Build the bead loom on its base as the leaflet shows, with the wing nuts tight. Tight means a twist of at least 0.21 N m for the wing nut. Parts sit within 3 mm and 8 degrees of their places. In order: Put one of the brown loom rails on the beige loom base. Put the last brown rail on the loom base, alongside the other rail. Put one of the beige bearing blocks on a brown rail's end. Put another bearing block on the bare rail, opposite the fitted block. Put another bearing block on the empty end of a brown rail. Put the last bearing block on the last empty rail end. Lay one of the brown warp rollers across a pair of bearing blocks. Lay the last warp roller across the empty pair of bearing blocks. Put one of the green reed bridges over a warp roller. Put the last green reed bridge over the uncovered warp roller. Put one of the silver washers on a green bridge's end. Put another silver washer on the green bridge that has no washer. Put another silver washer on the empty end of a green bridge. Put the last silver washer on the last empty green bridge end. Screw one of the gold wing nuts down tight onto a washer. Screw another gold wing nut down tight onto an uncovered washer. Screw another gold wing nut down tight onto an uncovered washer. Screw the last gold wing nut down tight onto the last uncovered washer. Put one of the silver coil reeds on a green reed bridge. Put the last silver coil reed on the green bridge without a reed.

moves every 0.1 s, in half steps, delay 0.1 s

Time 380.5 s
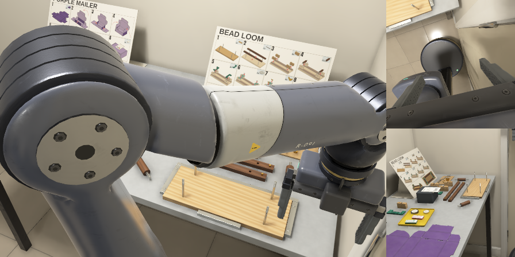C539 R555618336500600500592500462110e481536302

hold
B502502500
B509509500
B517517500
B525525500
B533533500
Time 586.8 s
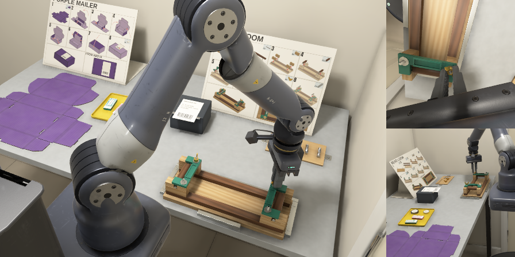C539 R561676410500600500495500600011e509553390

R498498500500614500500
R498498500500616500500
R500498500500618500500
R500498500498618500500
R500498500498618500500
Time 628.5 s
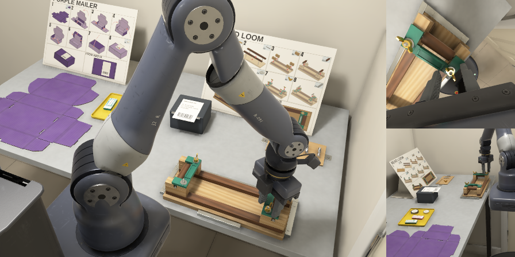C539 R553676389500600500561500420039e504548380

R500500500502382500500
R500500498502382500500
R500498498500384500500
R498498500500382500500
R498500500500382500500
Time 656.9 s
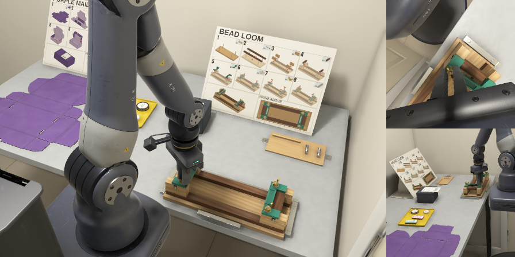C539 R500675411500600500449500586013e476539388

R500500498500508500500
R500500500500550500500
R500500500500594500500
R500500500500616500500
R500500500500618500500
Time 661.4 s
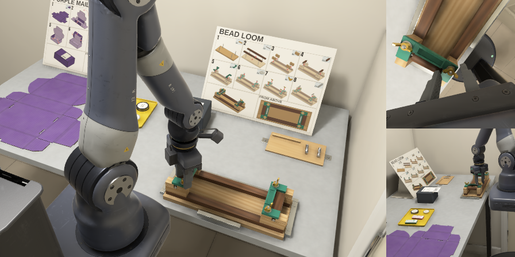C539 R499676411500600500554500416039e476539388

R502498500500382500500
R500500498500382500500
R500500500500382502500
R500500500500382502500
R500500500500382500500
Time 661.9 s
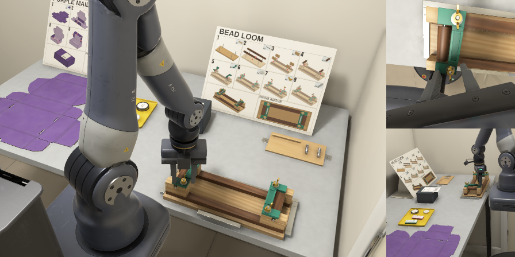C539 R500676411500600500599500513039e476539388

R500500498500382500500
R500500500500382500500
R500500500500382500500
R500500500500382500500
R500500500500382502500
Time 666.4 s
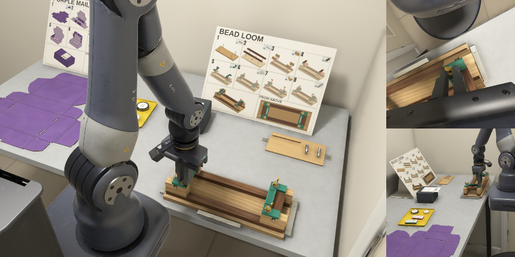C539 R500676411500600500414500551011e476539388

R500500498500382500500
R500500500500380500500
R500500500500380500500
R502500500500382502500
R502498500500382502500
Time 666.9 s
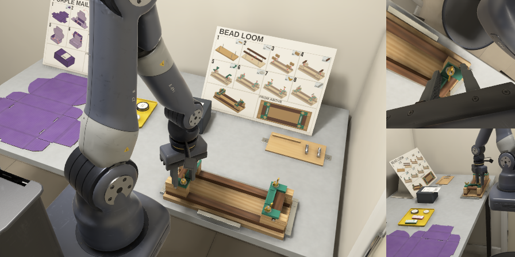C539 R499676411500600500416500445039e476539388

R500498500500382500500
R500500500500382500500
R500500500500382502500
R500500500500382502500
R500500498500382500500
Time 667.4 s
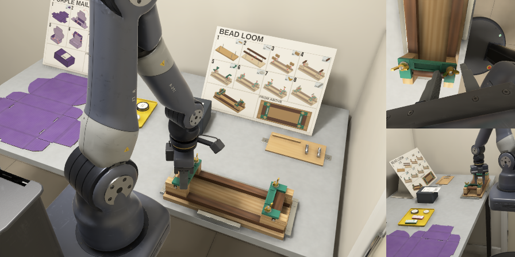C539 R500676411500600500513500401039e476539388

R500500498500382500500
R500500500500382502500
R502500500500382502500
R502500500500382500500
R500498500500382500500
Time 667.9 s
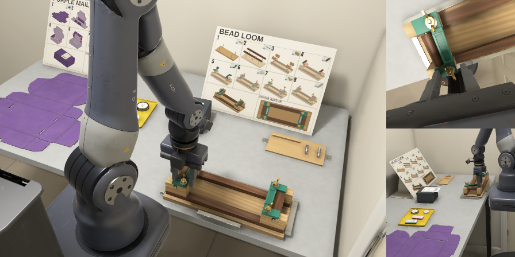C539 R500676411500600500595500468039e477539388

R500498500500384502500
R500500500500382502500
R500500498502382500500
R500500498502382500500
R500500500500382500500
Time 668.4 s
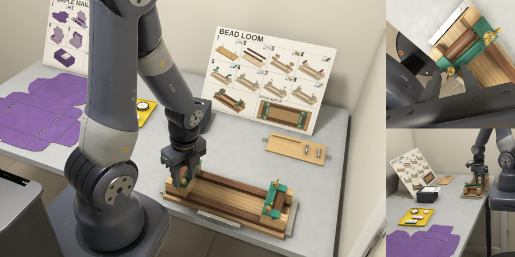C539 R500676411500600500570500571039e476539388

R500500500500382500500
R500500500500380500500
R502500500500382500500
R502498500500390500461
R500498498500432502500
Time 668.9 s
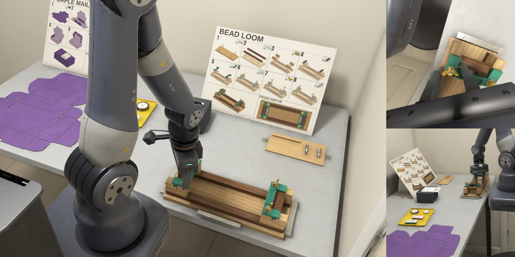C539 R500676411500600500467500595039e476539388

R500500498500474502500
hold
R500500500
hold
hold
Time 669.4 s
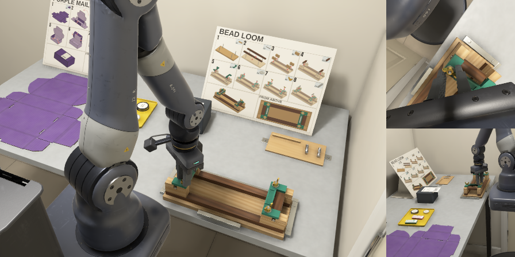C539 R500676411500600500448500586017e477539388

hold
R500500500500508500500
R500500500500550498500
R500500500500596498500
R500500500500614500500
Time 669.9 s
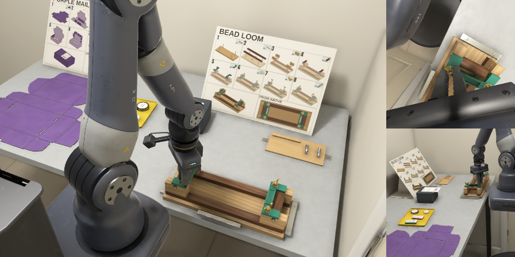C539 R500676411500600500472500596011e476539388

R500500500500618500500
R500500502500620500500
R500500502500620500500
R500500502500618498500
R500500502500618498500
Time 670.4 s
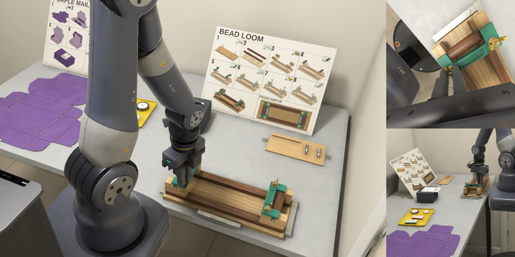C539 R500676411500600500574500567011e477539388

R500500502500620500500
R502500502500618500500
R502500502500618498500
R502500502500620498500
R502500502500620498500
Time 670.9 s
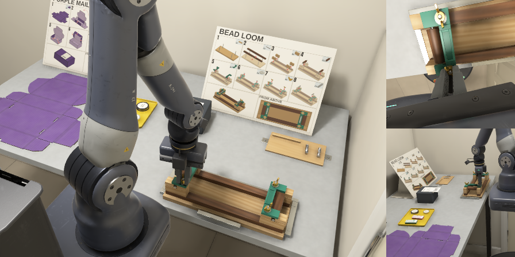C539 R499676411500600500593500463011e476539388

R504500502500614498500
R500500500500480500500
hold
hold
hold
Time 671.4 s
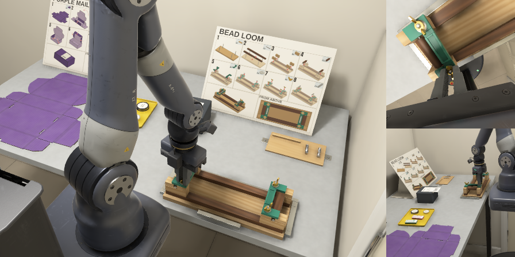C539 R499676411500600500581500442012e476539388

hold
R500500500500514500500
R500500500502528500500
R502500500502532500500
R502500500500530500500
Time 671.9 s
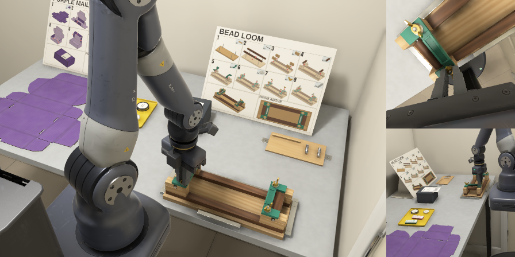C539 R499676411500600500573500432012e476539388

R502500500500518500500
hold
hold
R500500498500516500500
R500500498500530498500
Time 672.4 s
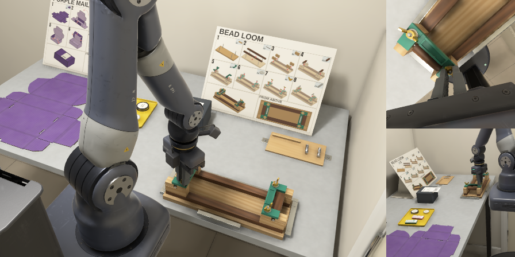C539 R499676411500600500564501423011e476539388

R500500498500534498500
R500500498500532500500
R500500498500522500500
hold
hold
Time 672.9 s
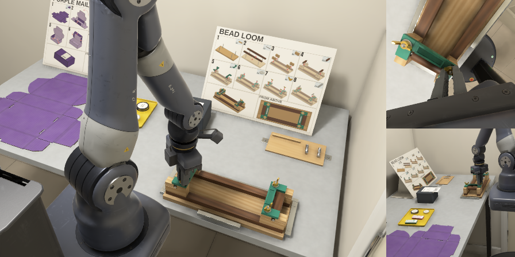C539 R499676411500600501546501411012e476539388

R500500498500504500518
hold
hold
hold
R502494500
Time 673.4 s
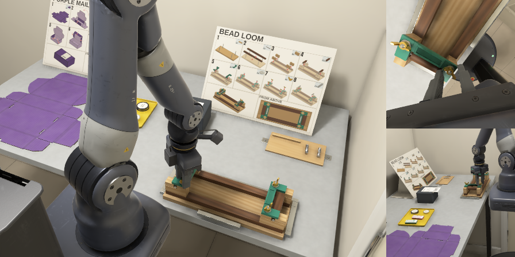C539 R499676411500600501545501411030e476539388

R502474500
R506454503500498500492
R538456519500492500500
R574470538498488500500
R601484553498482500500
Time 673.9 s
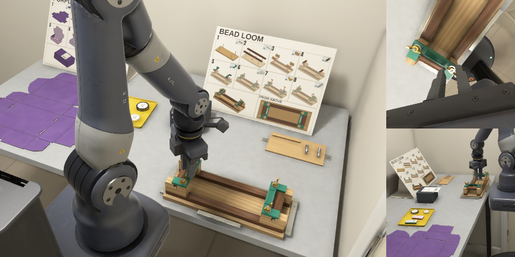C539 R505668414500600501548501412022e471537382

R614496560500478500500
R618500560500476500500
R618500562500474500500
R618500562502472498500
R618500562502470498500
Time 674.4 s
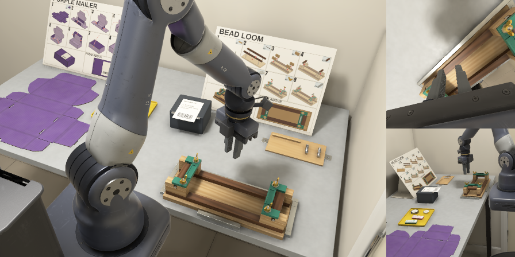C539 R536666430499600500566501425022e489544394

R618500560500470500500
R618500562500470500500
R618500562502470498500
R616500562502472498500
R616504560500472498500
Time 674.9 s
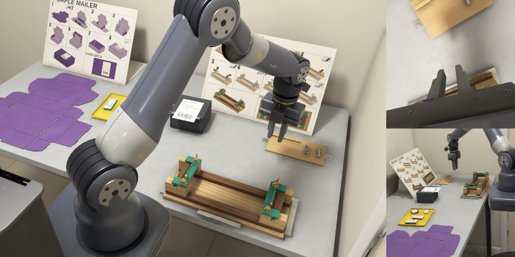C539 R569667447499600500585501447022e509559406

R616514560500474498500
R605532555502476498500
R591548546502480498500
R563560534502484498500
R536564521502488498500
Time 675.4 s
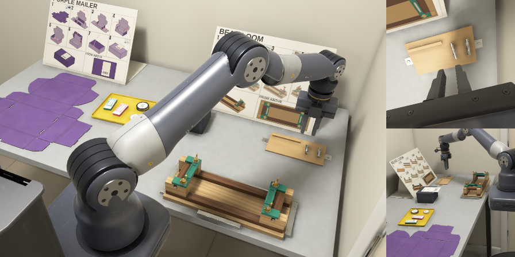C539 R597675461499600500594501467022e528587416

R517554509
R504538504500496500500
R500518500
R498504500
hold
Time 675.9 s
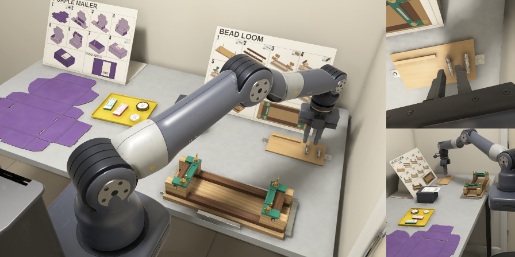C539 R600686463499600500596501472022e533602419

R498498500
R498500500
R496512496500498498500
R493524495
R494526497502498500500
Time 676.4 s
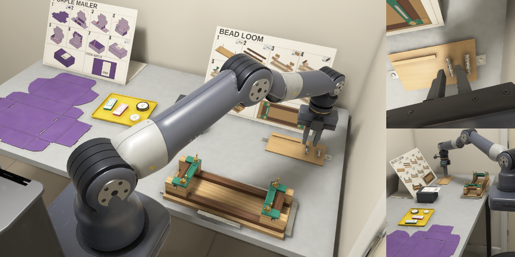C539 R600688463500600500596500473022e533601419

R496526498
R498518498500500500500
R498512498
hold
R498500498500500500478
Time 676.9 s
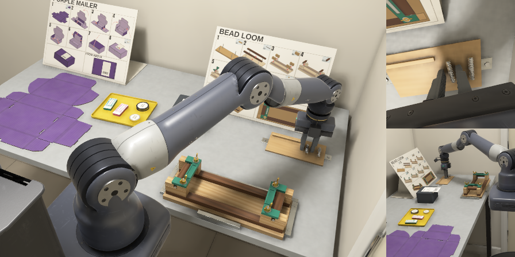C539 R599694463500600500596500473022e533604419

hold
hold
hold
R500494498
R498474498
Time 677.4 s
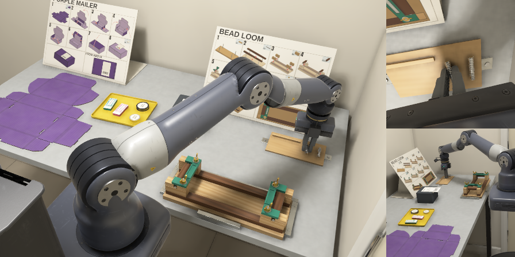C539 R599694463500600500596500473009e533604419

R498450496
R491426487500502500500
R479414472500504500500
R463410449500504500500
R447420424500504500500
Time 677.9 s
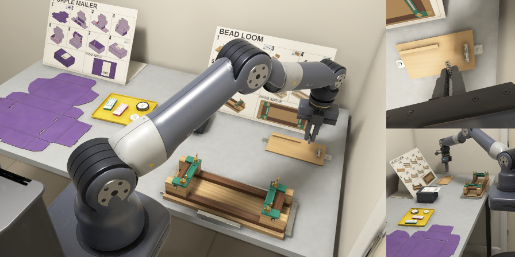C539 R596677459500600500596500472009e530591416

R437442407500504500500
R431462400500506502500
R431480398498506502500
R428488394498506500500
R426494392498506500500
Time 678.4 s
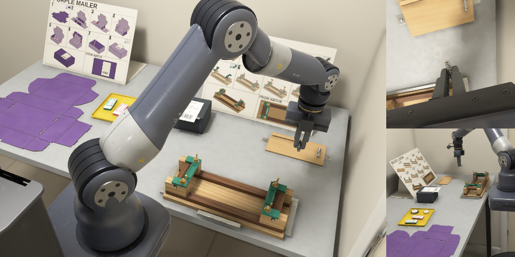C539 R579665433500600500594500467009e517563401

R428498394500506502500
R431500400500504502500
R438502409498504500500
R449508424498504500500
R461514441
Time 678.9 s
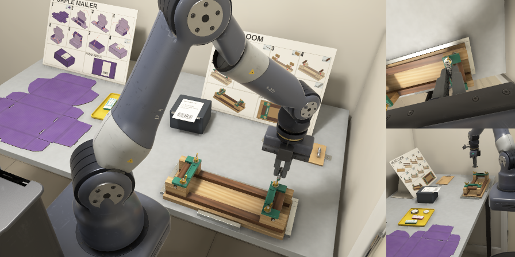C539 R561665406501600500593500463009e503549387

R475522464
R489526485
R498518496
R500506498
hold
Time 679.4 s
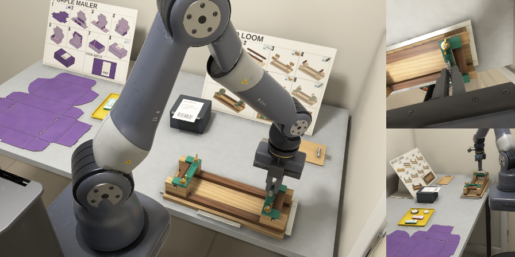C539 R556671399500600500592500462009e503548384

hold
hold
hold
R498498500
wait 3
R498502500
R498506498
R500510498500502500500
R500512500
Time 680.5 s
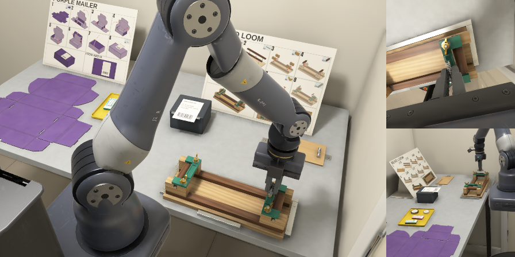C539 R556671399500600500592500462009e503548384

R500510500
R500510500
R500510500
R500510500
R498510498
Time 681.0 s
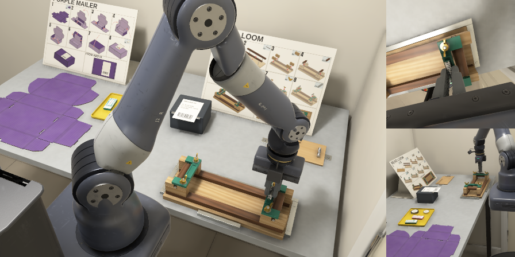C539 R556674399500600500592500461009e505550385

R498512498
R500512500
R500510500
R500500500
hold
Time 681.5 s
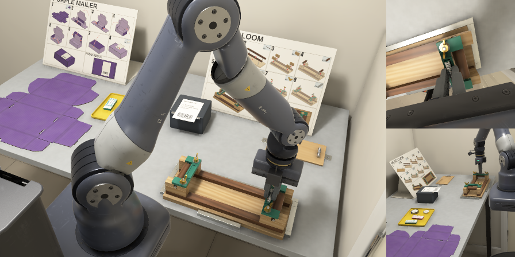C539 R556677399500600500592500461009e507551385

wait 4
R500500500500500500510
R500500500500500500507
R500500500
hold
R498496500
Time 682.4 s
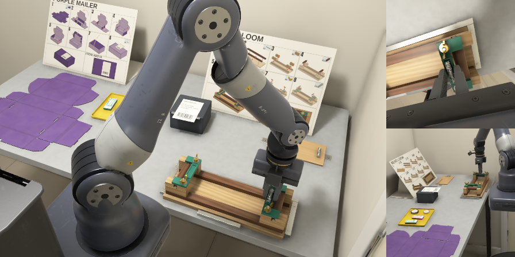C539 R556677399500600500592500461016e507551385

R498478500
R498454500
R484436505
R463432513
R432454528
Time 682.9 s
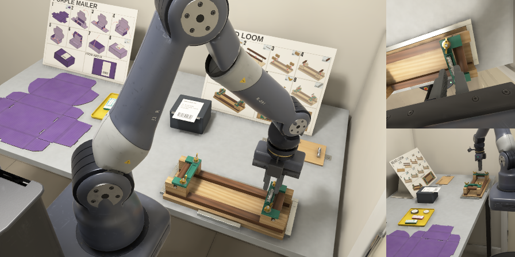C539 R555668400500600500592500461016e500547383

R405484539
R405500539
R420500531
R442500523
R457500516
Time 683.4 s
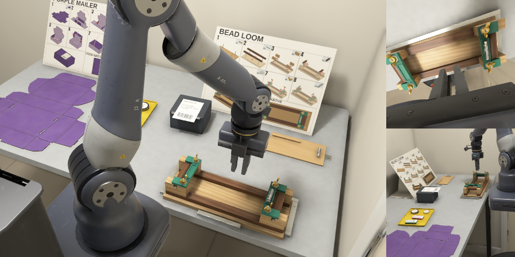C539 R533662409500600500592500461016e483540383

R477500508
R492500503
hold
hold
hold
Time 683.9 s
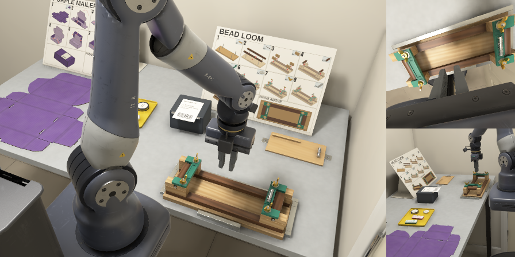C539 R527662411500600500592500461016e480539383

hold
B498493500
R500500500 B495480500
B491465501
B489454501
B487448501
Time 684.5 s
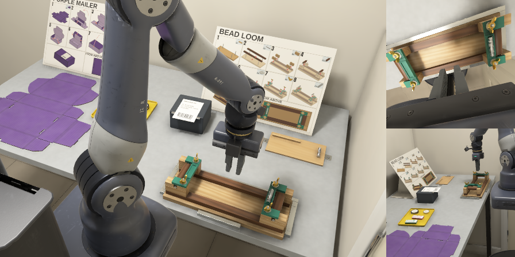C539 R534662406500600500592500461016e487539378

B486446501
B487450501
B490459500
B493471500
B496485500
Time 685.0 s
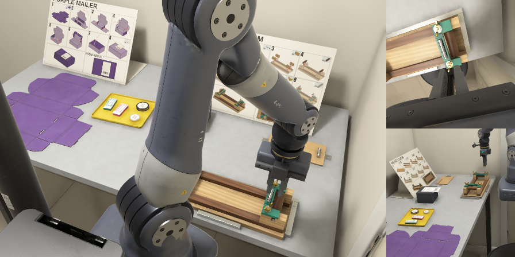C539 R556662389500600500592500462016e509539362

hold
hold
hold
hold
hold
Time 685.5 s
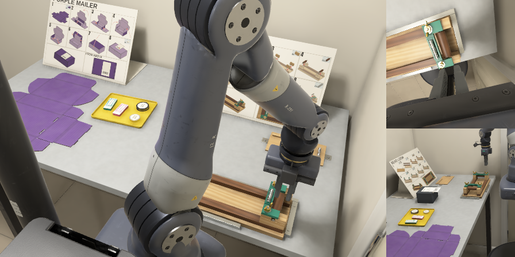C539 R559662387500600500592500462016e512539359

hold
R514500519
R530500543500500500506
R544500566
R556500581
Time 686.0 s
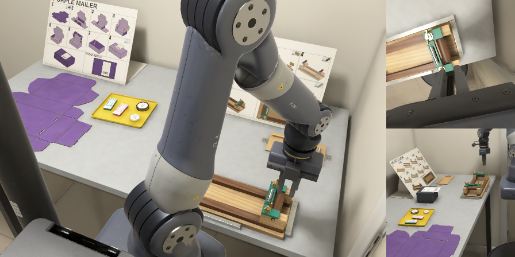C539 R562662392500600500592500461022e515540362

R565500593
R571500602
R574500606
R572500606
R572500606
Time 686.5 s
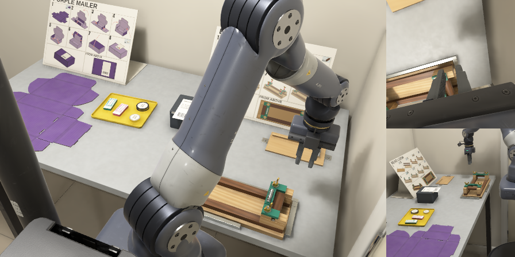C539 R580662418499600500592500462022e529550377

R574504604
R574516604
R569530602
R560548589
R551564572
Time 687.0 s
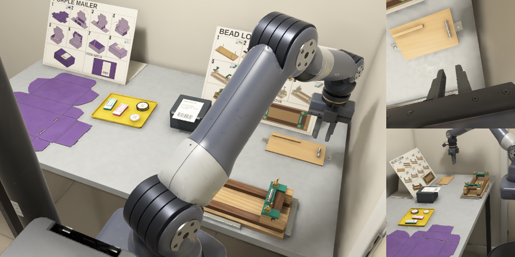C539 R600666447499600500592501462022e544571395

R534570547
R518568526
R509554511
R502538502
R500520498
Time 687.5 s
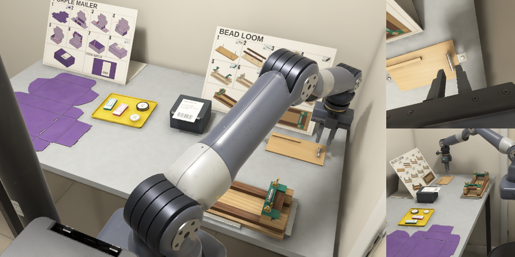C539 R608683459499600500592501462022e552592405

hold
hold
hold
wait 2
R498498496
hold
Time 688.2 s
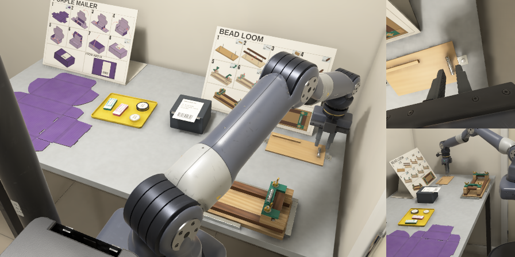C539 R609686459500600500592500462022e553593405

R500496498
hold
hold
R496512498
R496526498
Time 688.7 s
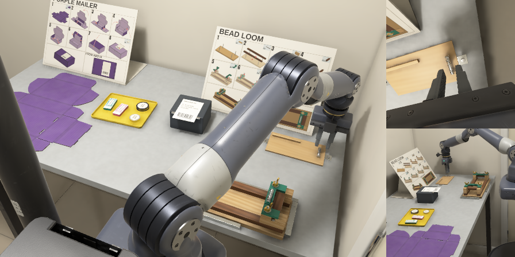C539 R609686459500600500592500462022e553592405

R496530498
R498526498
R498518500
R500512500
R500506498
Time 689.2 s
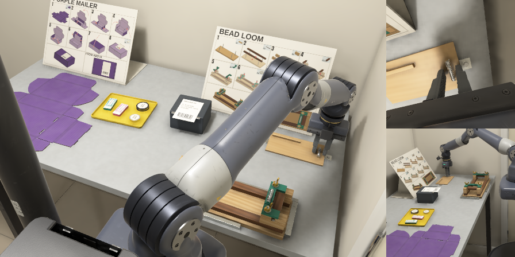C539 R608693459500600500592500462022e554596406

R500502498500502498478
hold
R498498498500500500500
R498498498
R498494498
